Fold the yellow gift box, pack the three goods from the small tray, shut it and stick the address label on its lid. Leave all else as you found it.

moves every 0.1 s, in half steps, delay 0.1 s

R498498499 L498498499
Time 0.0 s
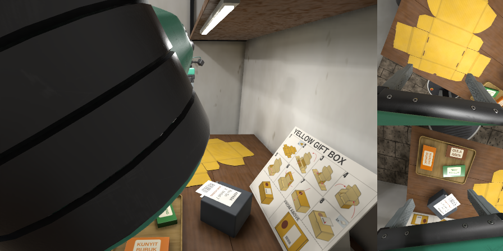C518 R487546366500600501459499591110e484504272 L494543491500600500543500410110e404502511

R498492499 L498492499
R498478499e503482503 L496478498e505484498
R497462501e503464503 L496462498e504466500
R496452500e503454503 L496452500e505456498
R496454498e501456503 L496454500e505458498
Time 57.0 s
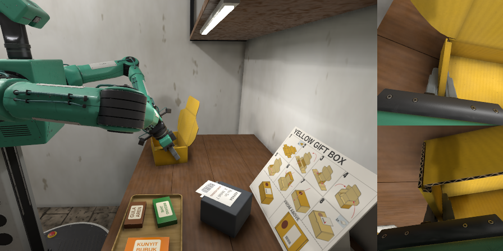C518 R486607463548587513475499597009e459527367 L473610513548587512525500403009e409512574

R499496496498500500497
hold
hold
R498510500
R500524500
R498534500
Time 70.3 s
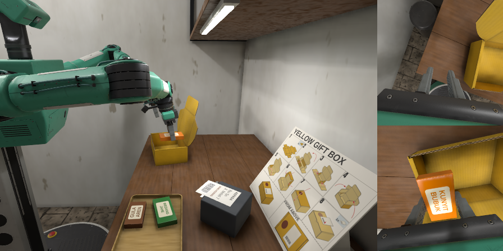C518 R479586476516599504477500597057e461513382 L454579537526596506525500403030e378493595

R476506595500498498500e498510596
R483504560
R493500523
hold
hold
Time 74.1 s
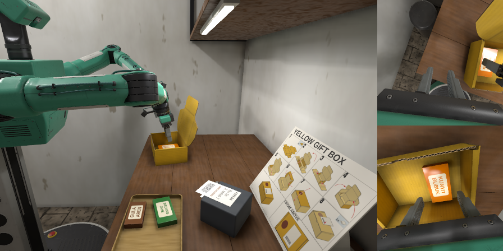C518 R473595498517598505475500597069e462521404 L454579537526596506525500403030e378493595

R520456408500512500500
R527476381500516500500
R528490367500518502500
R527498363500522502500
R521500363500530500500e476494382
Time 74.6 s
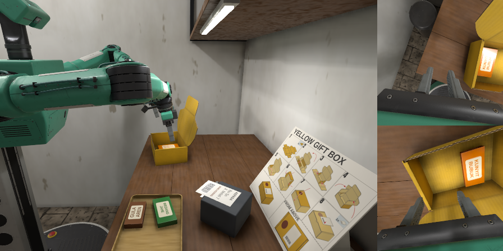C518 R480587470517598502489500599069e461514380 L454579537526596506525500403030e378493595

R511502361500544500500
R503506360500556500500
R499510361500564500500
R495512360500568502500
R493514361500570502500e448506409
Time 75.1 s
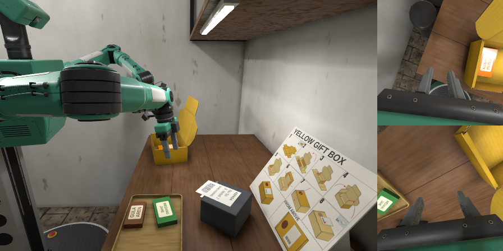C518 R483588432517598494537499593069e452515348 L454579537526596506525500403030e378493595

R493514361498570500500
R493510361498568500500
R494512366500568500500
R494518366500568500500
R494530386500558500500
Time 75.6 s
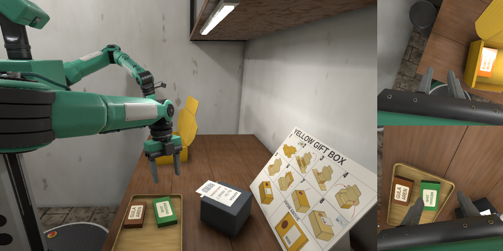C518 R482593393509599486586499551069e434518323 L454579536526596506525500403030e378494595

R494550433498534500500e474514476
R497554475498512502500
R501530496
hold
hold
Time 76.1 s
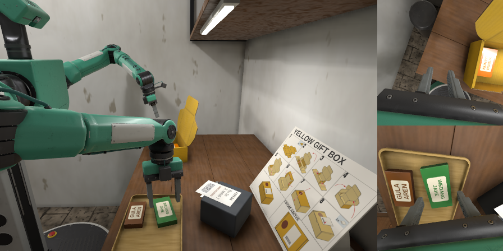C518 R482603380505599483595500531069e427522315 L454579537525596506525500403030e378493595

R496498501
hold
hold
R499498504
hold
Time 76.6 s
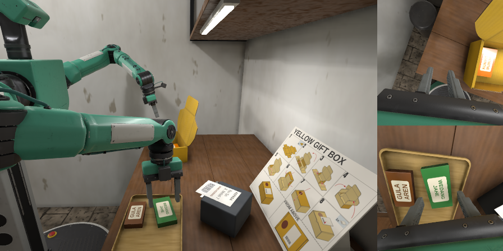C518 R481603381505598483595500531069e427522315 L454579536526596506525500403030e378493595

hold
hold
R496510499500502498500
R497524497500504498500
R497532497
R498532500
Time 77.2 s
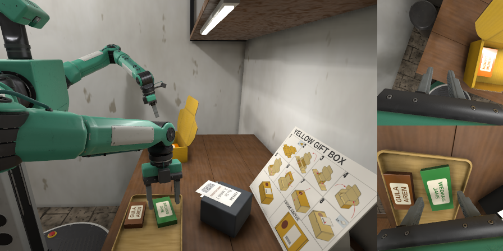C518 R481606381505598483596500529069e427523316 L454579536526596506525500403030e378493595

R498526500
R498518500500500500500
hold
R498502502
hold
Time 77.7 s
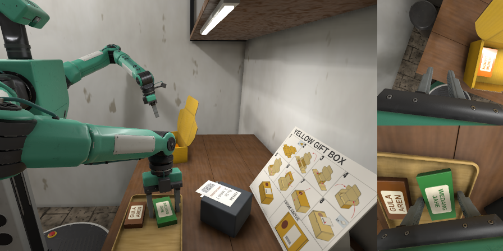C518 R481612380505598483596500529069e428525316 L454579536526596506525500403030e378493595

hold
R498500502500500500478
hold
R498500500
hold
R498490500
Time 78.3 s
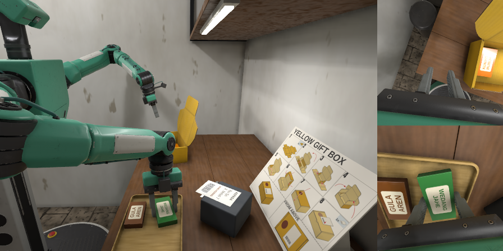C518 R481612381505598484596500529054e428526317 L454579537526596506525500403030e378493595

R498470500500500500492
R499446506500498500500
R498424518500492500500e502474502
R498426547500476500500e519470518
R501446590500456500500
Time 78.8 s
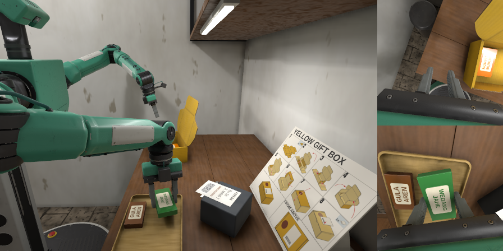C518 R481602382506599484595500532054e427522316 L454579536526596507525500403030e378493595

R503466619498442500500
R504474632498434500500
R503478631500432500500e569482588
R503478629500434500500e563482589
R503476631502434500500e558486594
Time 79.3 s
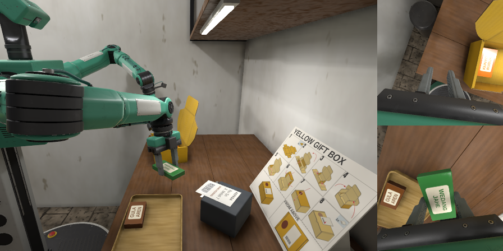C518 R482592413513598488565500576054e443517333 L454579537525596506525500403030e378493595

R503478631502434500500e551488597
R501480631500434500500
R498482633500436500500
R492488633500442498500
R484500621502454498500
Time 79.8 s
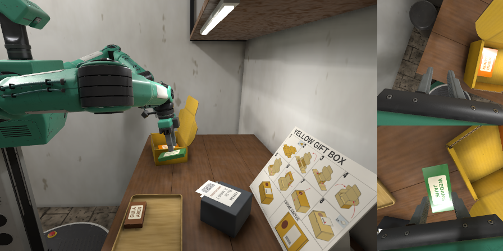C518 R482587450517599498508501600046e456513360 L454579537526596506525500403030e378494595

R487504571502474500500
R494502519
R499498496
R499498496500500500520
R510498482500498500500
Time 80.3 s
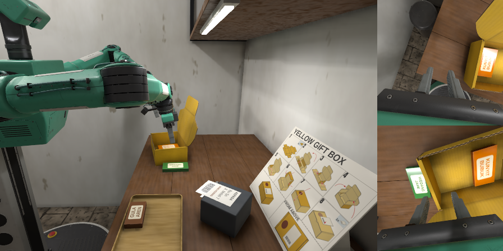C518 R480587466517599502486500599046e460515373 L454579537526596506525500403030e378494595

R524500462504498501500
R537502440506498501500
R546504426506498501500
R540530437504498501500
R525560460502498500500
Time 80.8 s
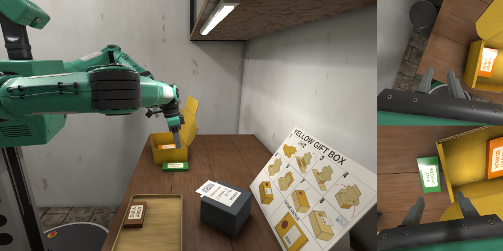C518 R488588455516599506484497599066e457517362 L454579537526596506525500403030e378494595

R512570482502498498500
R503562495
R498538500
R498512502500500500500
hold
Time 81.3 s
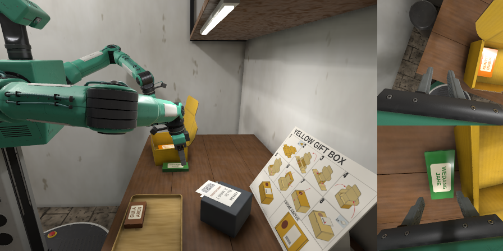C518 R492603450516598508483495598066e457525358 L454579537526596506525500403030e378494595

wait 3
R498496498
hold
hold
R498498498
hold
R498500500
R497510503
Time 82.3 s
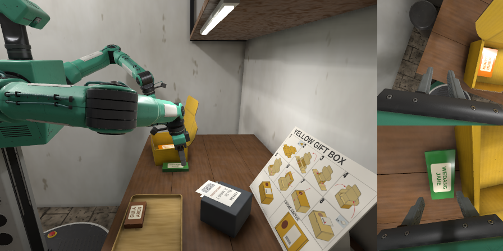C518 R492603449516598507483495598066e456525358 L454579537526596506525500403030e378494595

R499522506e505506515
R499532506
R499534504
R498530502
R498520500
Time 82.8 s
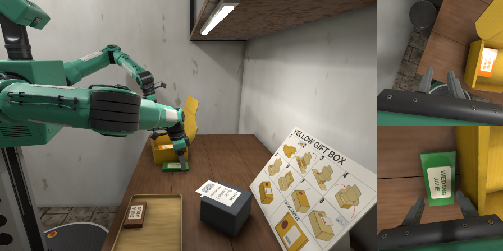C518 R492610451516598507483495598066e457527361 L454579537526596506525500403030e378494595

R498510498
hold
R498500500
hold
R498500500500500500481
hold
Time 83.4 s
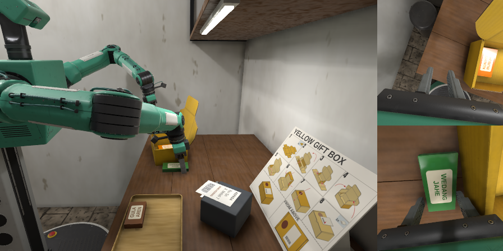C518 R492613451516598507483496598066e458529361 L454579537526596506525500403030e378494595

hold
hold
R498498500
R498486498
R499468496
R499442494
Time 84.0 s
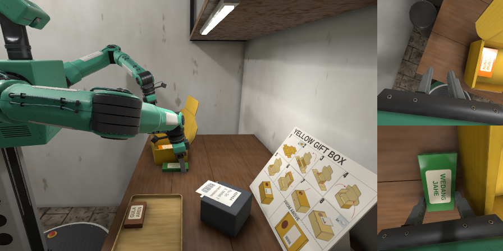C518 R492612451516598507483496598057e457529361 L454579537526596506525500403030e378494595

R499418496
R497406503
R493406513
R485434542498496500500e510464539
R477472577496494499500
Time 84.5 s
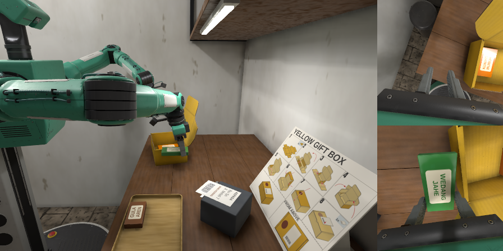C518 R492591451516598508483495598057e456519358 L454579537526596506525500403030e378494595

R471496596494492499500
R471504598497492497500
R475502580498494498500
R479500559498496498500
R487500532
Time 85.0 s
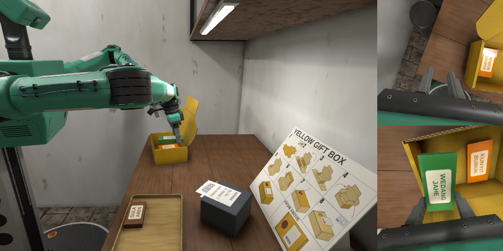C518 R485589475517598505477499597057e461517380 L454579537526596506525500403030e378494595

R494500511500498500500
hold
hold
hold
R496512499500486500500
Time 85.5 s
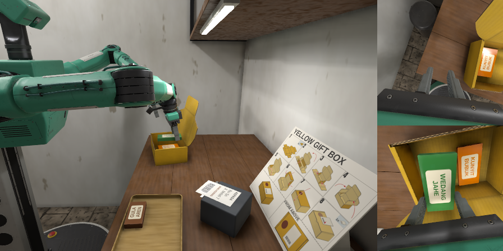C518 R484589479517598505475500597057e462517385 L454579537526596506525500403030e378494595

R494530501500474500500
R494558499500480500500
R497580497
R498580498
R498566500e501534515
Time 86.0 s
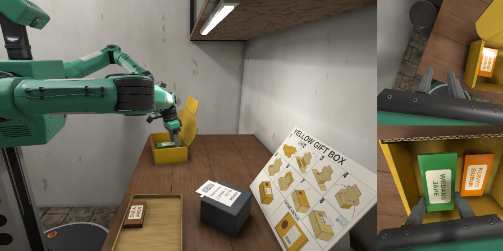C518 R483601479516598506463500593057e462524385 L454579537526596506525500403030e378494595

R498544500e500520508
R498524498
R498510498
hold
hold
